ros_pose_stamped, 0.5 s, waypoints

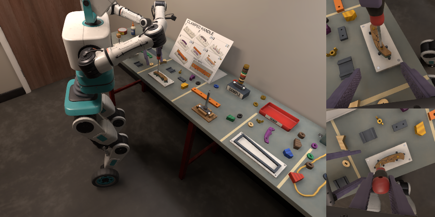R 421 101 201, 0 0 -100, -6 -100 0, 33. L 415 177 70, 14 -56 -82, -97 -25 0, 90. Base. Camera 155 -1097 889, 19 69 -70, 98 -21 5
right_pose: {position: {x: 0.4213, y: 0.1015, z: 0.2012}, orientation: {x: -1.000, y: 0.030, z: -0.001, w: 0.000}}
right_gripper: {position: 0.0328}
left_pose: {position: {x: 0.4148, y: 0.1773, z: 0.0700}, orientation: {x: 0.752, y: -0.585, z: 0.237, w: 0.186}}
left_gripper: {position: 0.0903}
base: {forward: 0.0000, left: 0.0000, turn_left: 0.000}

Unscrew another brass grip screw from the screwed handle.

right_pose: {position: {x: 0.4213, y: 0.1015, z: 0.2072}, orientation: {x: -0.999, y: 0.038, z: 0.000, w: 0.002}}
right_gripper: {position: 0.0000}
left_pose: {position: {x: 0.4150, y: 0.1778, z: 0.0704}, orientation: {x: 0.754, y: -0.584, z: 0.237, w: 0.184}}
base: {forward: 0.0000, left: 0.0000, turn_left: 0.001}
